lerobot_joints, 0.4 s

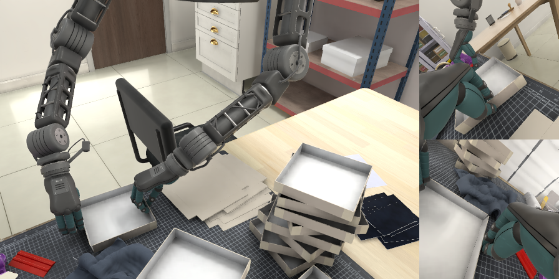R joints 30 29 -41 58 66 -32 -33, 627 -254 27, 9 5 -99, 85 52 11, 0, tips 14 39 124, 22 48 125, 4 49 125, -12 51 122. L joints 29 2 -53 56 59 -31 -45, 521 -113 20, 9 -20 -97, -43 87 -22, 0, tips 16 -40 124, 21 -52 125, 4 -51 124, -13 -48 122. Torso joints 462. Base. Camera 1172 143 714, -81 -10 -58, -13 99 0
{"right_j1.pos": 30.0, "right_j2.pos": 29.4, "right_j3.pos": -40.9, "right_j4.pos": 58.4, "right_j5.pos": 66.0, "right_j6.pos": -32.3, "right_j7.pos": -33.0, "right_grip.pos": 0, "right_thumb_x.pos": 13.6, "right_thumb_y.pos": 38.9, "right_thumb_z.pos": 123.6, "right_index_x.pos": 21.7, "right_index_y.pos": 47.8, "right_index_z.pos": 124.8, "right_middle_x.pos": 3.8, "right_middle_y.pos": 48.9, "right_middle_z.pos": 124.6, "right_ring_x.pos": -12.2, "right_ring_y.pos": 50.6, "right_ring_z.pos": 121.8, "left_j1.pos": 29.0, "left_j2.pos": 2.0, "left_j3.pos": -52.7, "left_j4.pos": 56.0, "left_j5.pos": 58.9, "left_j6.pos": -31.5, "left_j7.pos": -44.6, "left_grip.pos": 0, "left_thumb_x.pos": 15.6, "left_thumb_y.pos": -39.7, "left_thumb_z.pos": 123.8, "left_index_x.pos": 20.8, "left_index_y.pos": -52.0, "left_index_z.pos": 125.4, "left_middle_x.pos": 3.9, "left_middle_y.pos": -51.1, "left_middle_z.pos": 123.7, "left_ring_x.pos": -12.6, "left_ring_y.pos": -47.9, "left_ring_z.pos": 121.6, "t1.pos": 461.9, "forward.pos": 0.0, "left.pos": 0.0, "turn_left.pos": 0.0}

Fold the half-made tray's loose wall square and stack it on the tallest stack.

{"right_j1.pos": 29.8, "right_j2.pos": 29.5, "right_j3.pos": -41.0, "right_j4.pos": 58.9, "right_j5.pos": 65.4, "right_j6.pos": -32.3, "right_j7.pos": -32.3, "right_grip.pos": 1, "right_thumb_x.pos": 14.0, "right_thumb_y.pos": 42.1, "right_thumb_z.pos": 121.9, "right_index_x.pos": 21.3, "right_index_y.pos": 50.1, "right_index_z.pos": 124.8, "right_middle_x.pos": 3.9, "right_middle_y.pos": 49.5, "right_middle_z.pos": 124.3, "right_ring_x.pos": -12.2, "right_ring_y.pos": 50.6, "right_ring_z.pos": 121.8, "left_j1.pos": 29.1, "left_j2.pos": 1.9, "left_j3.pos": -52.7, "left_j4.pos": 55.9, "left_j5.pos": 59.0, "left_j6.pos": -31.4, "left_j7.pos": -44.6, "left_grip.pos": 0, "left_thumb_x.pos": 17.2, "left_thumb_y.pos": -54.7, "left_thumb_z.pos": 118.3, "left_index_x.pos": 19.9, "left_index_y.pos": -41.0, "left_index_z.pos": 120.8, "left_middle_x.pos": 4.1, "left_middle_y.pos": -50.4, "left_middle_z.pos": 123.4, "left_ring_x.pos": -11.5, "left_ring_y.pos": -45.4, "left_ring_z.pos": 120.0, "t1.pos": 461.9, "forward.pos": -0.1, "left.pos": 0.0, "turn_left.pos": 0.0}
